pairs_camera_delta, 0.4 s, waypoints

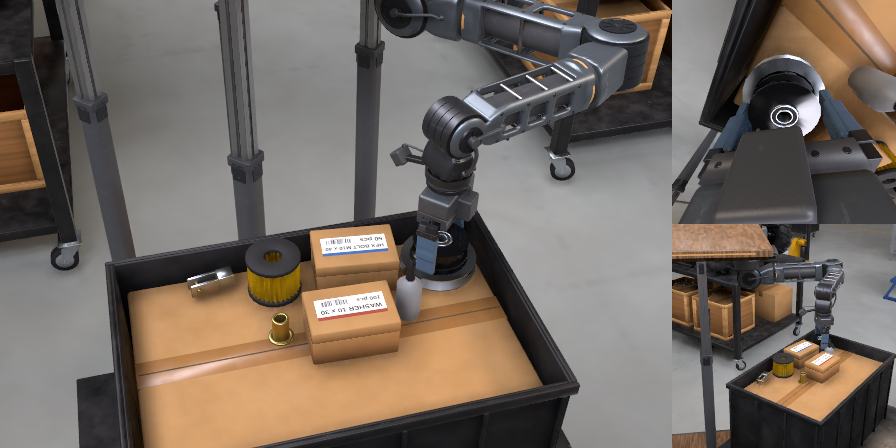R 164 33 1382, -1 76 65, -51 56 -66, 94. Camera 2028, 0 -76 -65

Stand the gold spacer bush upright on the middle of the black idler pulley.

position x=-1 y=-39 z=-33 rotation rx=+0.0 ry=-0.4 rz=-0.3
